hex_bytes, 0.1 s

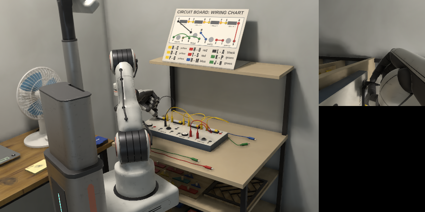R -42 713 1842, 71 71 -5, 7 0 100, 0, tips 24 53 154, 26 79 156, 9 64 90, -14 61 81, -31 59 73. Camera 1519, -2 34 94, 100 5 0

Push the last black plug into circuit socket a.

800800800800800800FFF7E47818407E488084D800800800800800800800800800
